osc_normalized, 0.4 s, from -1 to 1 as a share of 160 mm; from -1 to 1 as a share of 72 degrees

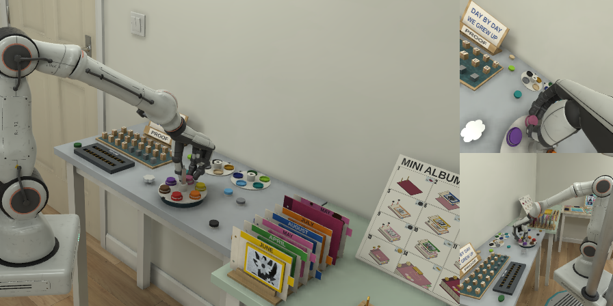R 517 232 854, 0 -1 -100, 82 58 0, 22, tips 22 44 177, 34 86 179, 9 87 178, -14 61 79, -31 60 72. Base. Camera 333 -1245 1595, 19 90 -40, 98 -17 8

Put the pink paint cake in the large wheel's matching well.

[0.123, 0.034, 0.225, 0.000, 0.000, -0.047, 0.46, 0.001, -0.051, 0.001, 0.001, 0.070, 0.001, 0.000, 0.057, 0.001, 0.001, -0.015, 0.034, 0.003, -0.012, 0.025, 0.000, 0.000, 0.000]
